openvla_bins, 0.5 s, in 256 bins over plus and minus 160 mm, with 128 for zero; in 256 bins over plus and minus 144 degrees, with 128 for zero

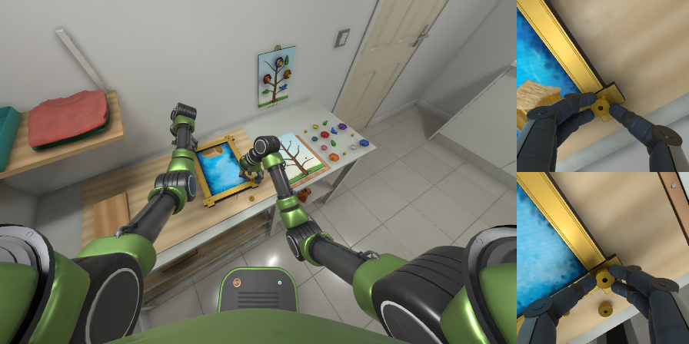R -28 35 806, 5 57 82, 100 -1 -6, 16, tips 0 -16 144, 12 16 145, -12 17 146. L -365 -125 917, 5 58 81, -98 -14 16, 16, tips 0 16 144, 12 -17 146, -12 -17 145. Base. Head 0 55. Camera 1538, 0 -57 -82

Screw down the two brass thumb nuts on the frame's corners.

128 127 128 128 141 147 36 128 115 132 128 138 131 128 139 132 128 127 128 128 141 147 37 128 141 133 128 117 132 128 119 131 128 128 128 128 128
